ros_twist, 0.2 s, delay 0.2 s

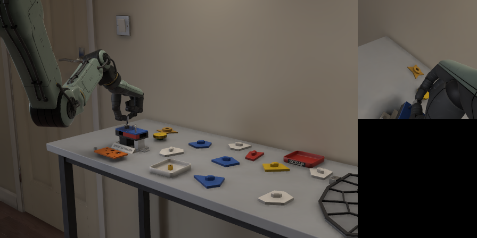R 659 313 88, 7 0 -100, 100 1 7, 0, tips 23 41 128, 25 67 131, 8 53 77, -13 50 69. Camera -401 -961 499, 70 68 -24, 69 -72 -1

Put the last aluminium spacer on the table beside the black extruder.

twist: {linear: {x: 0.002, y: 0.054, z: 0.093}, angular: {x: 0.00, y: 0.00, z: 0.00}}
gripper: {position: 0.000}
thumb: {thumb_x: 0.000, thumb_y: 0.000, thumb_z: 0.000}
index: {index_x: 0.000, index_y: 0.000, index_z: 0.000}
middle: {middle_x: 0.000, middle_y: 0.000, middle_z: 0.000}
ring: {ring_x: 0.000, ring_y: 0.000, ring_z: 0.000}
